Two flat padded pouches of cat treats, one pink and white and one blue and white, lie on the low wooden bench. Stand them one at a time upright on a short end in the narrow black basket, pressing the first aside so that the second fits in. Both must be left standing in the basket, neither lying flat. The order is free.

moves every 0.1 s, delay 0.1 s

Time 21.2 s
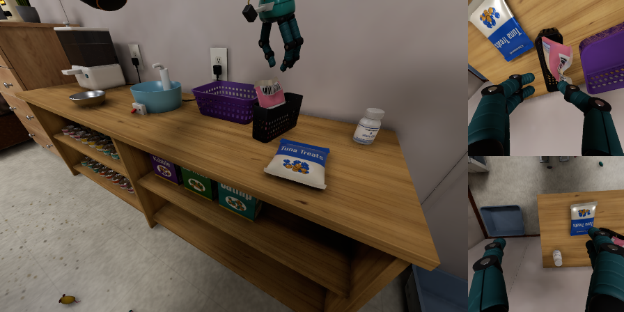C533 R576486307500600499413501550126t500425646i512574647m488574647e604411240 L528513377524596515449499586036t500527645i512474647m488474647e451480338

L500511442511512504500
L500512442510512505500
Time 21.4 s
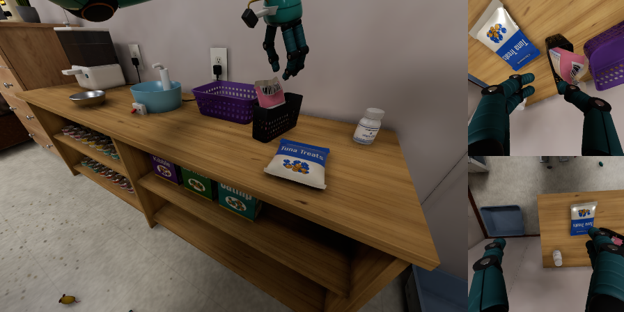C534 R581489303500600499414500551126t500425646i512574647m488574647e608414236 L533518361523595522458489590036t500527645i512474647m488474647e451486334

L501511443510512505500
L501512444510512506500e507506498
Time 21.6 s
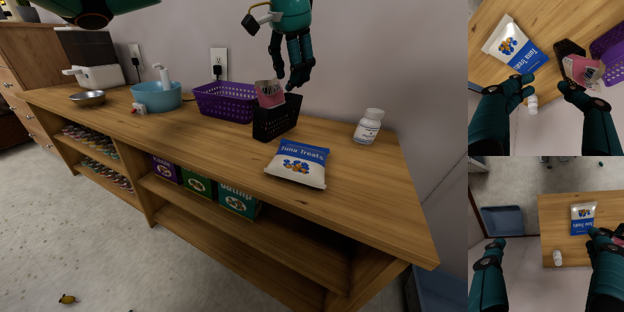C533 R576486307500600499413501550126t500425646i512574647m488574647e604411240 L528517352521593528466480592036t500527645i512474647m488474647e444486336

L501512444510512507500e513494503
L503513446511513508500e523483506
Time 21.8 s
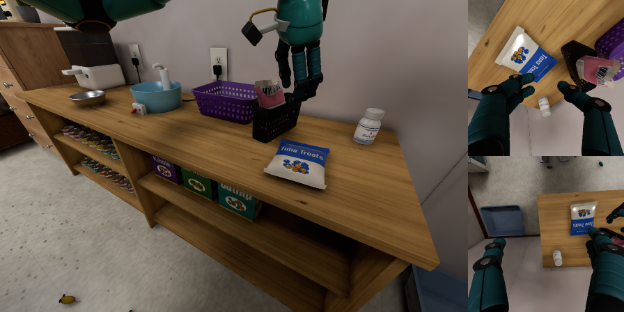C533 R576486307500600499413501550126t500425646i512574647m488574647e604411240 L528520340520592534475471592036t500527645i512474647m488474647e445487335

L505517450513514509500e534479505
L503528463513513510500e535481502
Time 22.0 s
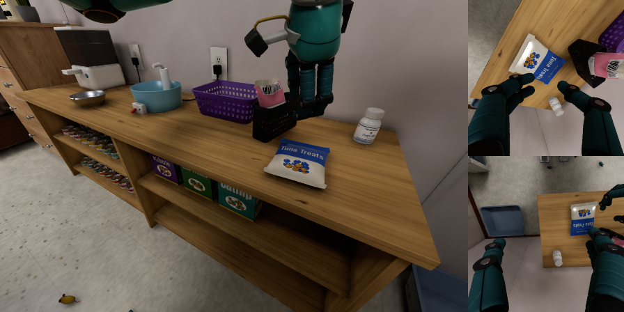C535 R580488307500600499414501551126t500425646i512574647m488574647e607414240 L532525329518589541488461591036t500527645i512474647m488474647e454486338

L497541479511512510500e527491499
L495547491509510509500e517507496
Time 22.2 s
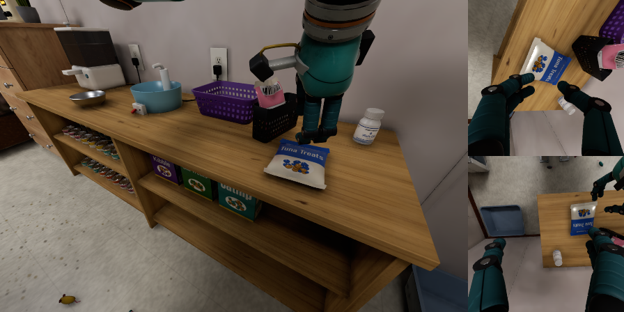C534 R581489303500600499414501551126t500425646i512574647m488574647e608414236 L534536318516585550502449586036t500527645i512474647m488474647e466482335

L497548498508509508500e512518493
L499541500506507506500e508518493
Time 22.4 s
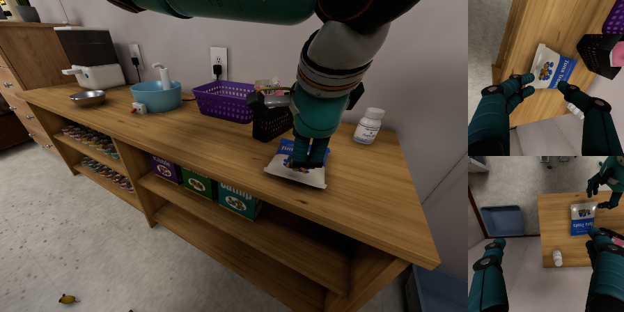C535 R580488307500600499414501551126t500425646i512574647m488574647e607414240 L532546321514583555511444582036t500527645i512474647m488474647e468485337

L499531500504505505500e508510495
L500517501503503503500e507502498
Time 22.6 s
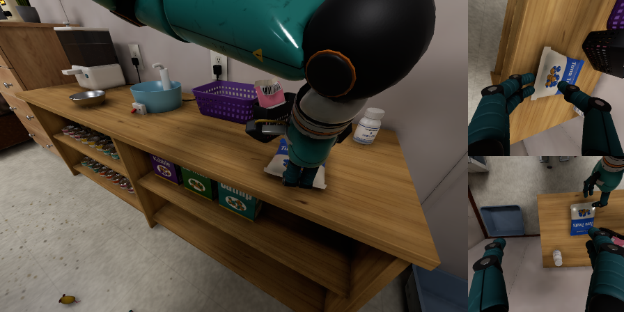C534 R581488303500600499414501551126t500425646i512574647m488574647e608414236 L533553317513581557517442580036t500527645i512474647m488474647e471489332

hold
L500501500
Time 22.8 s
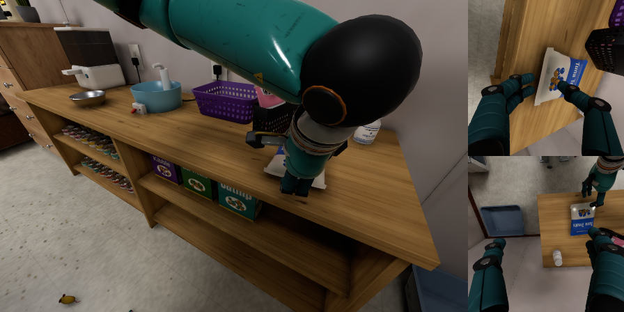C534 R581489303500600499414501551126t500425646i512574647m488574647e608414236 L533555317513581558518441579036t500527645i512474647m488474647e471489331

hold
hold
L501506502
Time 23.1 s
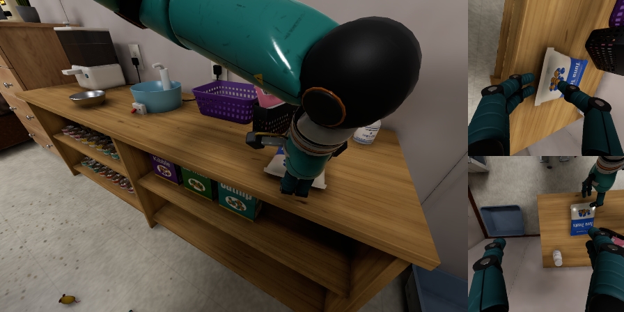C533 R576486307500600499413501550126t500425646i512574647m488574647e604411240 L528552321512581558517441579036t500527645i512474647m488474647e467486334

L503514505499499500500
L504518507
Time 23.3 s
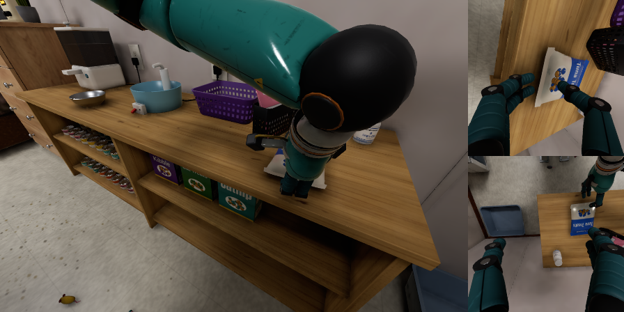C534 R581489303500600500414501551126t500425646i512574647m488574647e608414236 L534557318513581558518441579036t500527645i512474647m488474647e471489331

L505519509500499499500
L506515512500499499500
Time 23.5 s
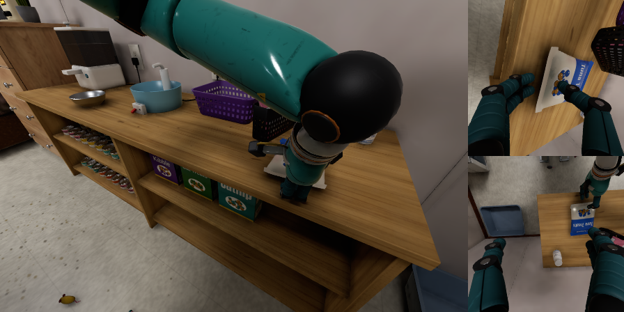C534 R581489303500600499414501551126t500425646i512574647m488574647e608414236 L535561320512581557517442579036t500527645i512474647m488474647e471491331

L508507514
L507504515
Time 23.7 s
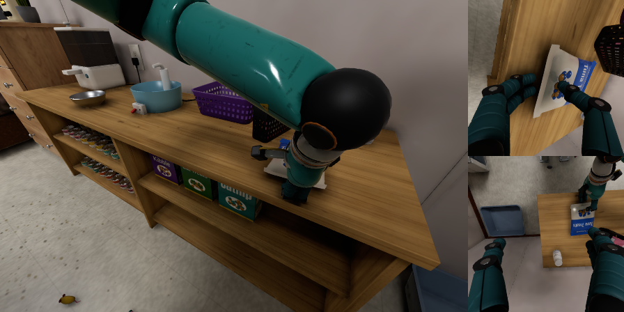C534 R581488303500600500414501551126t500425646i512574647m488574647e608414236 L536563322512581557516441580033t500527645i512477646m488477646e471492330

L506503515i500496501m500496501
L503503510i500495502m500495502
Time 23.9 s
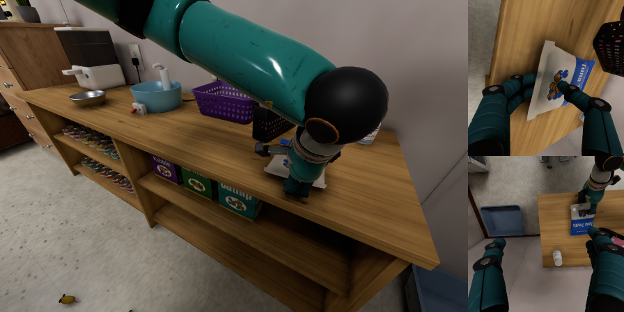C534 R581489303500600500414501551126t500425646i512574647m488574647e608414236 L538563326512581557516442580033t500527645i512477645m488477645e471491331

R500500500 L501503505m500494502
Li500494502
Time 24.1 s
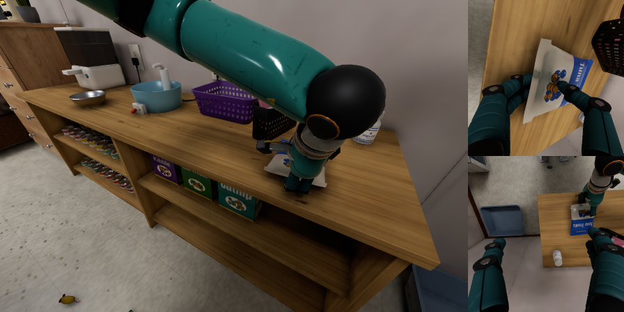C534 R581489303500600500414501551126t500425646i512574647m488574647e608414236 L538563327512581557516442580033t500527645i512477646m488477646e471491331

Li500494502m500493502
Lt500499500i500497502m500497502
Lt500496500i500502501m500502501
Li500503501m500503501
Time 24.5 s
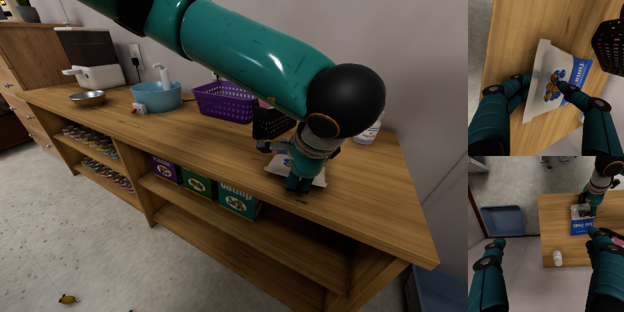C534 R581488303500600500414501551126t500425646i512574647m488574647e608414236 L539563327512581557516442580033t500527645i512477646m488477646e471491331

Lt500496500i500504500m500504500
Lt500496500i500504500m500504500
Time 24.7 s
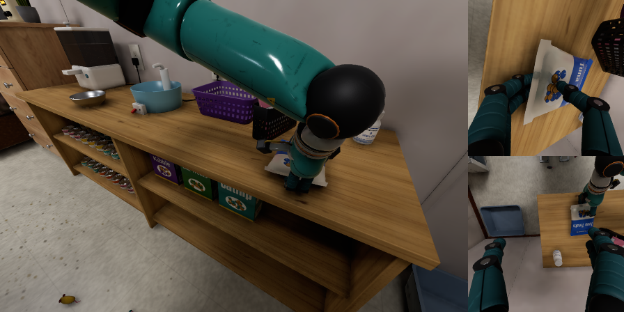C534 R581489303500600500414501551126t500425646i512574647m488574647e608414236 L539563327512581557516442580028t500524645i512479646m488480646e471491331

Lt500496501i500504501m500504501
Lt500496500
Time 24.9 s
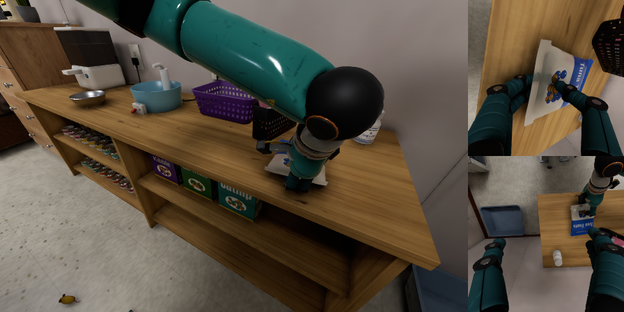C534 R581488303500600499414501551126t500425646i512574647m488574647e608414236 L538564327512581557516442580023t500522645i512482646m488482646e471491331

Lt500495500i500504501m500504501
Lt500494500i500505500m500505500
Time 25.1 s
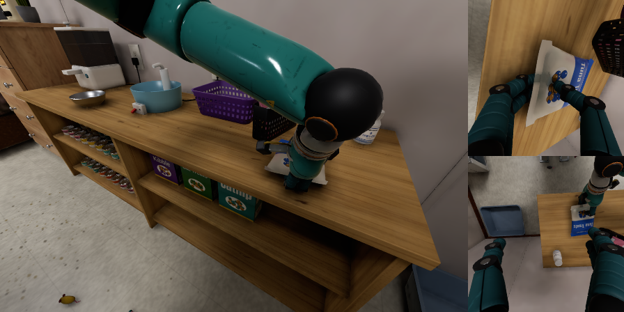C534 R581488303500600499414501551126t500425646i512574647m488574647e608414236 L538564327512581557516442580019t500520646i512484647m488484647e471492331

Li500506500m500506500
Lt500495500i500506500m500506500
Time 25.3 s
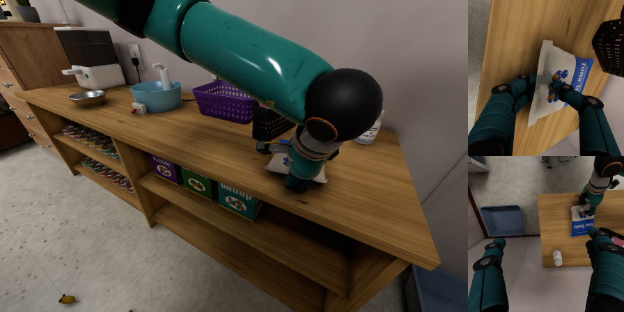C534 R581488303500600500414501551126t500425646i512574647m488574647e608414236 L538564327512581557516442580013t500517646i512486647m488486647e471492331

Lt500495500i500506500m500506500
Lt500495500i500506500m500506500
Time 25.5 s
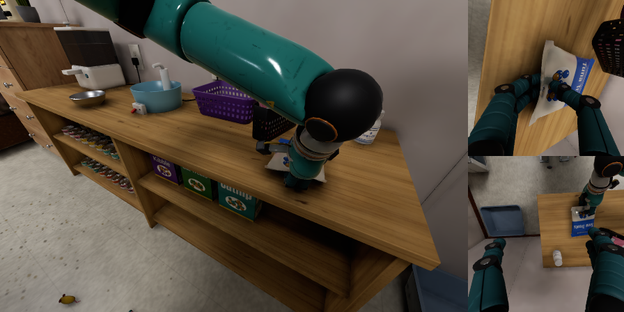C534 R581488303500600500414501551126t500425646i512574647m488574647e608414236 L538564327512581557516442580006t500513646i512491647m488491647e471492331

Lt500495500i500506500m500506500
Lt500495500i500506500m500506500
